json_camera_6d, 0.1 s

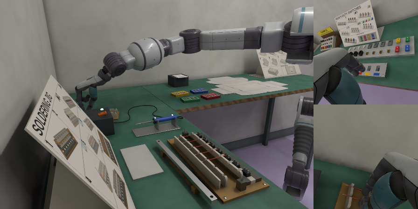R -336 16 990, -15 94 30, -99 -16 3, 0, tips 21 45 153, 24 71 155, 9 54 92. L 447 15 354, 3 95 32, 52 -29 80, 119, tips 22 14 152, 30 -130 154, 6 -130 154. Camera 1174, -3 -95 -32
{"right": {"position": [-0.336, 0.016, 0.990], "rotation": [-0.076, 0.291, -0.954, -0.986, -0.164, 0.028], "gripper": 0.000, "thumb": [0.021, 0.045, 0.153], "index": [0.024, 0.071, 0.155], "middle": [0.009, 0.054, 0.092]}, "left": {"position": [0.447, 0.015, 0.354], "rotation": [-0.852, -0.146, 0.503, 0.523, -0.287, 0.803], "gripper": 0.119, "thumb": [0.022, 0.014, 0.152], "index": [0.030, -0.130, 0.154], "middle": [0.006, -0.130, 0.154]}}

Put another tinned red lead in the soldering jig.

{"right": {"position": [-0.336, 0.030, 0.995], "rotation": [-0.081, 0.292, -0.953, -0.986, -0.165, 0.033], "gripper": 0.001, "thumb": [0.021, 0.045, 0.153], "index": [0.024, 0.071, 0.155], "middle": [0.009, 0.054, 0.093]}, "left": {"position": [0.447, 0.016, 0.354], "rotation": [-0.852, -0.145, 0.503, 0.523, -0.287, 0.803], "gripper": 0.119, "thumb": [0.022, 0.014, 0.152], "index": [0.030, -0.130, 0.154], "middle": [0.006, -0.130, 0.154]}}
